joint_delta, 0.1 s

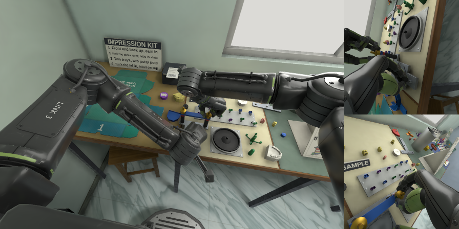R joints 90 10 -101 87 66 -106 137, 503 -61 95, -1 0 -100, 49 -87 0, 17, tips 14 31 124, 24 62 125, 6 64 125, -10 42 56, -22 42 51. L joints 86 13 -117 119 28 -81 75, 407 -2 28, 29 31 -90, -77 64 -3, 0, tips 12 -41 123, 23 -46 122, 7 -52 124, -10 -41 61, -22 -40 55. Torso joints 445. Base. Camera 98 14 559, 63 11 -77, 17 -98 0

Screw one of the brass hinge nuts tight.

R516524486547477539442503t501497500i500503500m500502500r500499500l500499500 L493500490498499503500500t501498499i503494503m500501500r500500500l501500500 T498 B500500500
